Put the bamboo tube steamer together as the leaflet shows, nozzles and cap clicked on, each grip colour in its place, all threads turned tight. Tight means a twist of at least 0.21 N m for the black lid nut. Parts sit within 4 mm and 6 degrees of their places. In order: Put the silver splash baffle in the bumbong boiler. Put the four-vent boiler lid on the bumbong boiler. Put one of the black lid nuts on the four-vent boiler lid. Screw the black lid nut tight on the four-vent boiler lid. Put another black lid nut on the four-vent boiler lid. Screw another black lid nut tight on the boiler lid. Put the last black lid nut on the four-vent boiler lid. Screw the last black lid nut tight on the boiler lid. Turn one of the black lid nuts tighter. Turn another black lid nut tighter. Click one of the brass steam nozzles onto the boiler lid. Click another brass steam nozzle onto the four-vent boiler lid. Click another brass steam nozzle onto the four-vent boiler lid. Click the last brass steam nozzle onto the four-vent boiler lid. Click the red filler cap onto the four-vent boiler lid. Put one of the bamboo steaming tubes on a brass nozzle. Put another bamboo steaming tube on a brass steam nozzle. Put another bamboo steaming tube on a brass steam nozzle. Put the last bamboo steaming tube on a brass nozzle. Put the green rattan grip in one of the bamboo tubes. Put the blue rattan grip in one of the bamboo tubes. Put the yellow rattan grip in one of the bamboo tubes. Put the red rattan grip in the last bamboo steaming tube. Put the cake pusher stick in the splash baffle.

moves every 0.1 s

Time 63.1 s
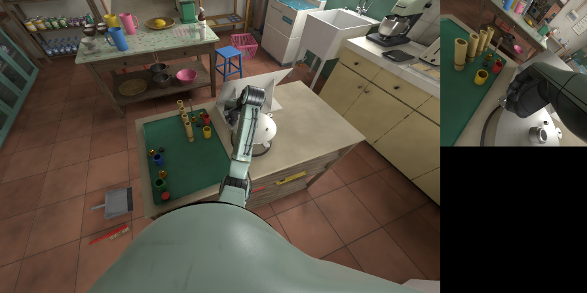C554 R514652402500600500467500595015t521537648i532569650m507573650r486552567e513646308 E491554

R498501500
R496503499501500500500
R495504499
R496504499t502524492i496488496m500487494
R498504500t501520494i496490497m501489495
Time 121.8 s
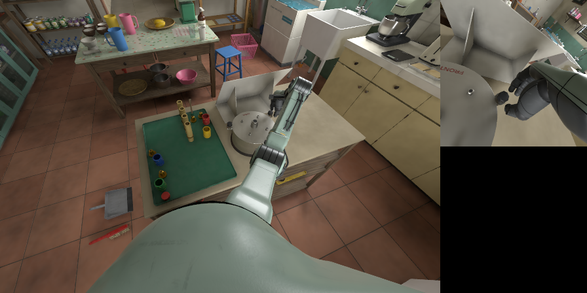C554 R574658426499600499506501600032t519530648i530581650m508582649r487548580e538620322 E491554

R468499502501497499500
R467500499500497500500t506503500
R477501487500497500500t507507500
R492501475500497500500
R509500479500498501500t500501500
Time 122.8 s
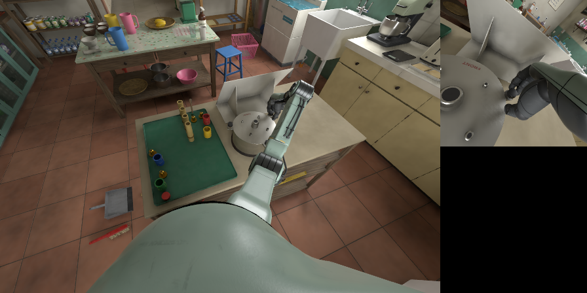C554 R573657420499600500494500600038t520530649i532590651m508583650r487548580e539625318 E491554

R515500512500498499500i498491499m500498500
R500500524500498500500i499491499m500501500
R484499519500498500500i500498500
R472500506501497499500i500501500m500502500
R468500498501497499500
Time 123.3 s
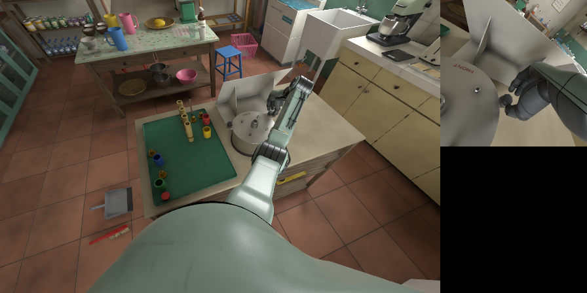C554 R571658426500600500489500599037t516526649i531581650m508582649r487548580e539619323 E491554

R468499494500497500500t504504500
R480500485500497500500t505507499
R496501476500497500500t501503500
R512500482500497501500t500501500
R522500495500497501500t499499500
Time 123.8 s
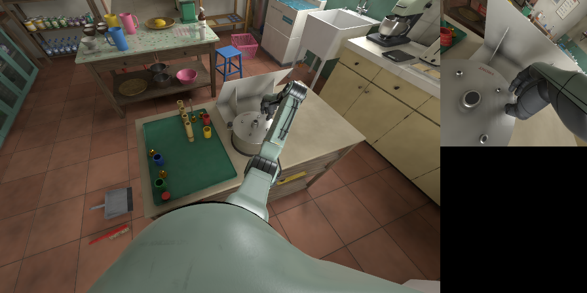C554 R564658419500600501484499599034t520531649i530582650m508584650r487548580e535628317 E491554

R526500503499497501500m500499500
R529501503499498500500m499494499
R528501502500498500500m499491498
R525500504500498500500m500493499
R512500515500498500500i499492499m500499500
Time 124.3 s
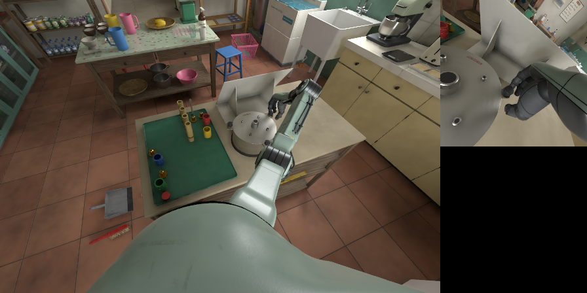C554 R576658421499600500478500598036t519530648i531588651m508581649r487548580e544618321 E491554

R496499523500498499500i499492499m500501500
R481499515500497499500i500498499m500502500
R472499501500497499500i500501500
R470500493501497500500
R470500490501497501500t505504500
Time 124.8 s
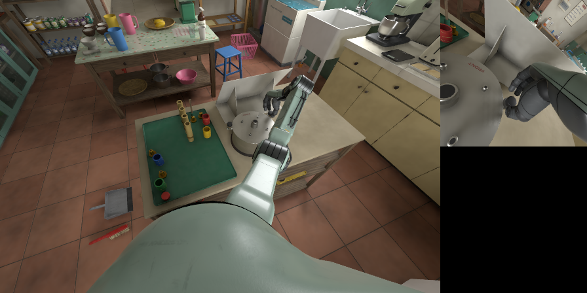C554 R567658426500600500473500596039t516524649i531582650m508582650r487548580e540617324 E491554

R482500482500497500500t505506500
R500501475499497500500t502502500
R515500484500497501500t500501500
R521500498500497501500t499499500
R515500503
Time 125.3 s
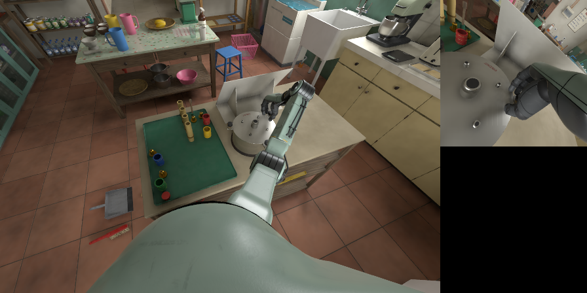C554 R566658419500600501466499594035t520530649i531583650m509587650r487548580e540623320 E491554

R510501501
Rm499493499
Rm498492498
R506500499m498490498
R514501502499500500500m498489497
